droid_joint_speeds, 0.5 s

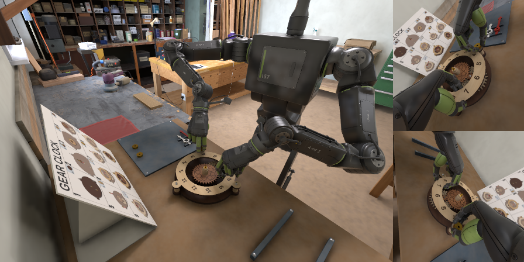R joints 88 50 -111 122 43 -47 58, 430 -116 908, 0 0 -100, 83 56 0, 12, tips 18 34 123, 24 57 124, 6 65 126, -10 43 56, -22 42 51. L joints 37 27 -45 107 46 -73 0, 466 46 895, 2 -1 -100, -62 78 -2, 26, tips 16 -26 125, 24 -66 125, 6 -69 125, -10 -43 56, -22 -42 51. Torso joints 459. Base. Camera 886 252 1362, -63 -55 -54, -67 75 2

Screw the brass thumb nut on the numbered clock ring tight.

[-0.07, -0.03, 0.07, 0.04, -0.11, -0.22, 0.28, 1.00, 0.000, 0.000, 0.000, 0.000, 0.000, 0.000, 0.000, 0.000, 0.000, 0.000, 0.000, 0.000, 0.000, 0.000, 0.000, 0.00, 0.00, 0.00, 0.00, 0.00, 0.00, 0.00, 0.88, 0.000, 0.000, 0.000, 0.000, 0.000, 0.000, 0.000, 0.000, 0.000, 0.000, 0.000, 0.000, 0.000, 0.000, 0.000, 0.000, 0.000, 0.000, 0.000]
